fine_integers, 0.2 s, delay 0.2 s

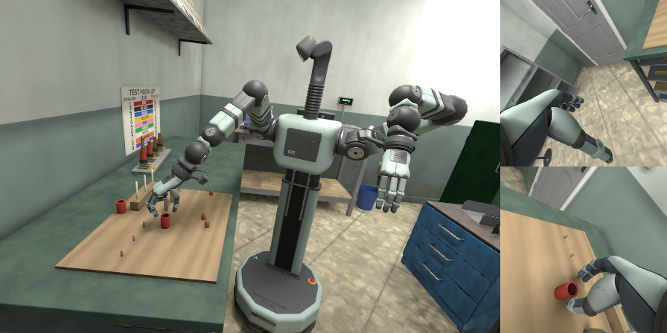R 619 -289 67, 0 0 -100, 81 -59 0, 42, tips 13 12 105, 20 67 105, 5 67 105, -8 34 55. L 504 268 242, 0 0 -100, -100 0 0, 81, tips 13 10 103, 18 -89 104, 3 -89 105, -11 -90 102. Base. Camera 1077 158 455, -87 -35 -34, -41 91 11
61906,-28921,6708,-28004,-14189,7,4180,1259,1213,10461,2018,6652,10528,522,6655,10493,-827,3352,5536,50441,26751,24200,22202,-22202,-2,8060,1262,1029,10332,1774,-8899,10427,338,-8948,10526,-1055,-9013,10209,0,0,0

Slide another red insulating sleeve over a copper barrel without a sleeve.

61934,-28848,4850,-28006,-14186,0,2830,1266,1974,10466,2019,5858,10533,520,6002,10493,-829,3351,5546,50441,26745,24205,22202,-22202,-27,8060,1261,1030,10332,1774,-8899,10427,337,-8948,10526,-1055,-9013,10209,-20,-10,-1
